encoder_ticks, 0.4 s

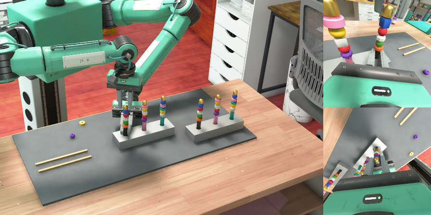R joints 110 29 -97 94 106 -91 -62, 596 -106 169, 1 0 -100, -81 -58 0, 22. L joints 108 14 -129 114 -11 -45 -52, 596 -104 62, 66 -69 -30, -72 -69 0, 13. Torso joints 676. Camera 1613 -985 1035, -58 60 -54, 70 71 4
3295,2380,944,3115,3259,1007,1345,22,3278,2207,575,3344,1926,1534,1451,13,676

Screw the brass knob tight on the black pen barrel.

3261,2384,989,3114,3235,981,791,22,3278,2207,574,3343,1927,1534,1450,0,676
